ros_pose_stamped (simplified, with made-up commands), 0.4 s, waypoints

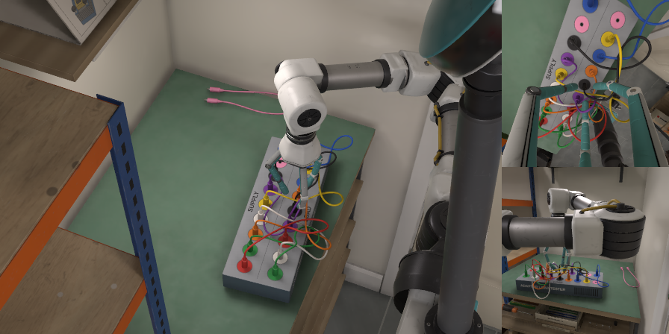R 395 -335 123, 0 0 -100, -100 -5 0, 37, tips 0 -24 199, 22 12 199, -22 13 200. Base. Camera 99 602 1486, 24 -56 -79, -92 -39 -1
pose: {position: {x: 0.3946, y: -0.3353, z: 0.1230}, orientation: {x: 0.723, y: -0.691, z: 0.002, w: 0.001}}
gripper: {position: 0.0370}
thumb: {thumb_x: 0.0000, thumb_y: -0.0241, thumb_z: 0.1991}
index: {index_x: 0.0216, index_y: 0.0123, index_z: 0.1994}
middle: {middle_x: -0.0223, middle_y: 0.0129, middle_z: 0.1996}
base: {forward: 0.0000, left: 0.0000, turn_left: 0.000}

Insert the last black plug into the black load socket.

pose: {position: {x: 0.3940, y: -0.3350, z: 0.1776}, orientation: {x: 0.723, y: -0.691, z: 0.000, w: 0.001}}
gripper: {position: 0.0729}
thumb: {thumb_x: 0.0000, thumb_y: -0.0382, thumb_z: 0.1997}
index: {index_x: 0.0350, index_y: 0.0202, index_z: 0.1995}
middle: {middle_x: -0.0411, middle_y: 0.0232, middle_z: 0.1990}
base: {forward: -0.0001, left: 0.0000, turn_left: 0.000}
